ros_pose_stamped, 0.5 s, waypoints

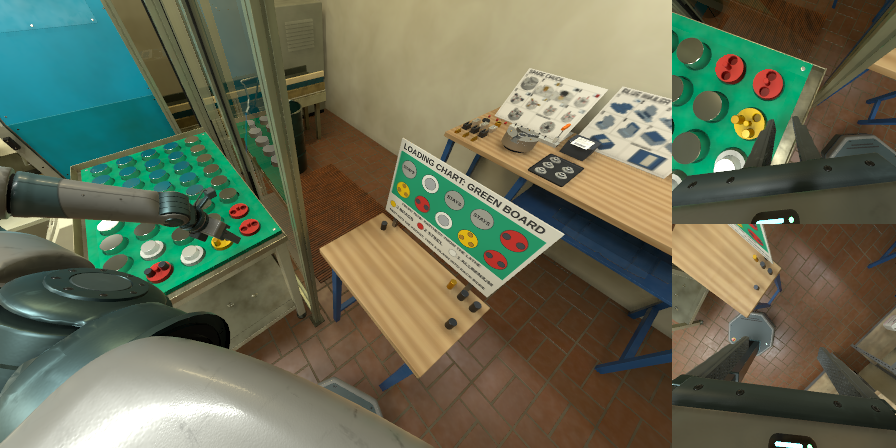R 333 -359 484, 0 0 -100, 0 -100 0, 128. L 406 564 114, 38 3 -93, 6 -100 -1, 32. Base. Head 25 50. Camera 123 33 763, 58 27 -77, 42 -91 0
right_pose: {position: {x: 0.3329, y: -0.3589, z: 0.4845}, orientation: {x: -1.000, y: 0.000, z: 0.000, w: 0.001}}
right_gripper: {position: 0.1280}
left_pose: {position: {x: 0.4062, y: 0.5642, z: 0.1137}, orientation: {x: -0.981, y: -0.029, z: -0.192, w: 0.008}}
left_gripper: {position: 0.0318}
base: {forward: 0.0000, left: 0.0000, turn_left: 0.000}
head: {pan: 0.437, tilt: 0.871}

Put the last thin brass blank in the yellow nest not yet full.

right_pose: {position: {x: 0.3330, y: -0.3592, z: 0.4844}, orientation: {x: -1.000, y: 0.000, z: 0.000, w: 0.002}}
left_pose: {position: {x: 0.4457, y: 0.3432, z: 0.1153}, orientation: {x: -0.979, y: 0.071, z: -0.190, w: -0.013}}
left_gripper: {position: 0.0288}
base: {forward: -0.0002, left: -0.0001, turn_left: 0.000}
